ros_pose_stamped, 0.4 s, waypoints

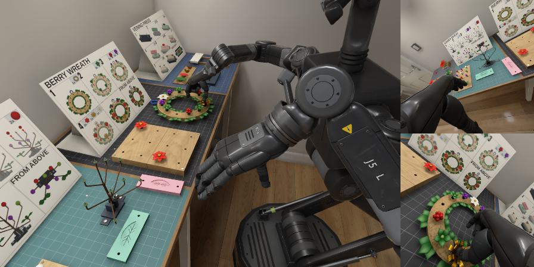R 449 -349 58, -2 1 -100, 95 -31 -3, 33, tips 15 13 124, 15 79 125, 7 43 74, -10 41 65, -22 39 59. L 400 337 271, 0 0 -100, -100 0 0, 96, tips 15 12 123, 21 -106 124, 4 -106 125, -13 -107 122, -28 -104 102. Base. Camera 480 663 633, -4 -80 -61, -100 4 2
right_pose: {position: {x: 0.4494, y: -0.3490, z: 0.0584}, orientation: {x: -0.809, y: -0.588, z: 0.007, w: 0.011}}
right_gripper: {position: 0.0331}
right_thumb: {thumb_x: 0.0150, thumb_y: 0.0132, thumb_z: 0.1240}
right_index: {index_x: 0.0148, index_y: 0.0793, index_z: 0.1251}
right_middle: {middle_x: 0.0066, middle_y: 0.0434, middle_z: 0.0740}
right_ring: {ring_x: -0.0100, ring_y: 0.0406, ring_z: 0.0655}
right_little: {little_x: -0.0216, little_y: 0.0394, little_z: 0.0591}
left_pose: {position: {x: 0.4004, y: 0.3369, z: 0.2707}, orientation: {x: 0.707, y: -0.707, z: -0.001, w: 0.000}}
left_gripper: {position: 0.0960}
left_thumb: {thumb_x: 0.0151, thumb_y: 0.0120, thumb_z: 0.1231}
left_index: {index_x: 0.0211, index_y: -0.1057, index_z: 0.1242}
left_middle: {middle_x: 0.0040, middle_y: -0.1062, middle_z: 0.1253}
left_ring: {ring_x: -0.0125, ring_y: -0.1069, ring_z: 0.1215}
left_little: {little_x: -0.0281, little_y: -0.1044, little_z: 0.1022}
base: {forward: 0.0000, left: 0.0000, turn_left: 0.000}

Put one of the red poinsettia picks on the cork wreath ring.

right_pose: {position: {x: 0.4729, y: -0.2894, z: 0.0940}, orientation: {x: -0.784, y: -0.620, z: 0.001, w: 0.000}}
right_gripper: {position: 0.0304}
right_thumb: {thumb_x: 0.0154, thumb_y: 0.0150, thumb_z: 0.1241}
right_index: {index_x: 0.0153, index_y: 0.0782, index_z: 0.1249}
right_middle: {middle_x: 0.0066, middle_y: 0.0434, middle_z: 0.0747}
right_ring: {ring_x: -0.0099, ring_y: 0.0406, ring_z: 0.0652}
right_little: {little_x: -0.0212, little_y: 0.0394, little_z: 0.0591}
left_pose: {position: {x: 0.4005, y: 0.3370, z: 0.2716}, orientation: {x: 0.707, y: -0.707, z: -0.001, w: 0.000}}
